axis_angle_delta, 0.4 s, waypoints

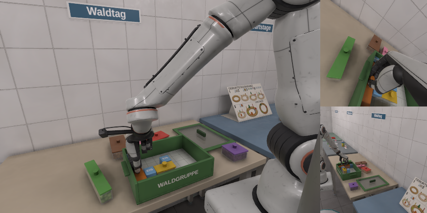R 373 370 939, -6 -1 -100, 100 0 -6, 10, tips 21 50 176, 33 81 177, 8 82 177, -14 61 79, -31 59 72. Base. Camera -151 418 1329, 92 -27 -27, -29 -96 -3

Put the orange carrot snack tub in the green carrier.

position: -0.1 0.0 0.1; rotation: -0.73 -0.19 0.66 0.1; gripper: 1.5; thumb: 0.0 -0.3 0.0; index: 0.0 0.3 0.0; middle: 0.0 0.2 0.0; ring: 0.0 0.0 -0.1; little: 0.1 0.0 0.0
base: 0.0 0.0 0.0
